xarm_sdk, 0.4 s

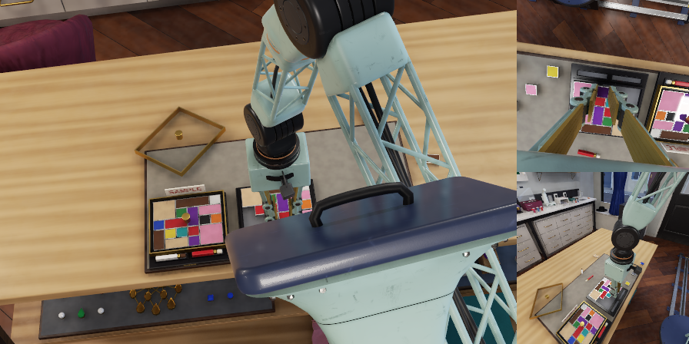R 640 282 866, 0 0 -100, 0 100 0, 25. Base. Camera -291 300 2301, 60 1 -80, -9 -99 -8
arm.set_servo_cartesian([640.5, 282.3, 866.3, 179.9, -0.1, 180.0])
arm.set_gripper_position(119)
base.move(0.0, 0.0, 0.0)

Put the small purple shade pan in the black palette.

arm.set_servo_cartesian([641.0, 283.0, 857.0, 180.0, -0.1, 180.0])
arm.set_gripper_position(102)
base.move(0.0, -0.1, 0.0)
